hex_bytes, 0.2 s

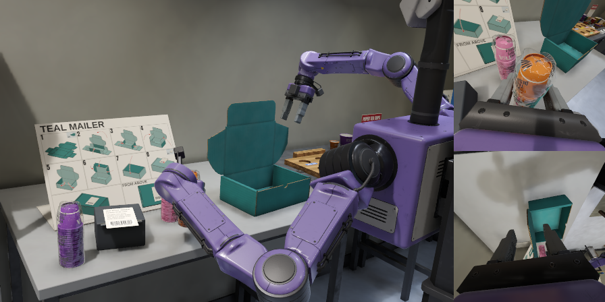R 250 296 1582, -28 93 -24, 65 0 -76, 56. L -77 427 1104, 9 45 89, 99 0 -10, 58. Base. Camera 1347, 1 26 96, 100 -5 0

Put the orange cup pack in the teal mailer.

8008008008008008006749C77FD7405FB59B965670800800800
